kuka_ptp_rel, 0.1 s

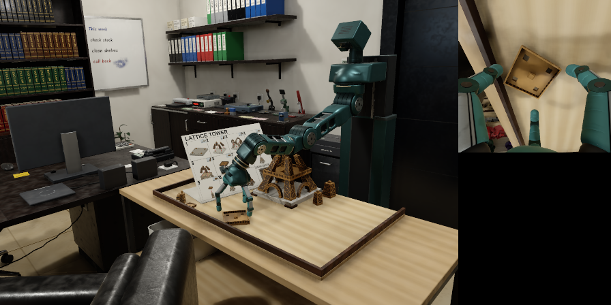R joints 2 68 35 -24 -70 -143, 729 -59 65, 0 0 -100, -80 61 0, 118, tips 0 -68 152, 58 34 153, -58 34 152. Torso joints 495. Base. Camera 1535 806 594, -64 -72 -26, -74 68 -4

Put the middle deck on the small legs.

PTP_REL {A1 0.04, A2 -0.40, A3 -0.07, A4 -0.05, A5 0.45, A6 0.16}
GRIP(118.3)
